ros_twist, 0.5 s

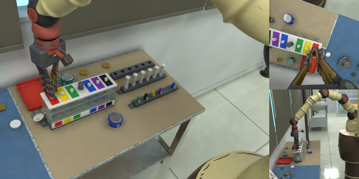R 613 344 166, -1 0 -100, -48 88 1, 10. Camera 0 447 782, 59 -41 -69, -43 -89 16

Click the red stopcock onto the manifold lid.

twist: {linear: {x: 0.001, y: 0.000, z: -0.006}, angular: {x: 0.00, y: 0.00, z: 0.00}}
gripper: {position: 0.021}
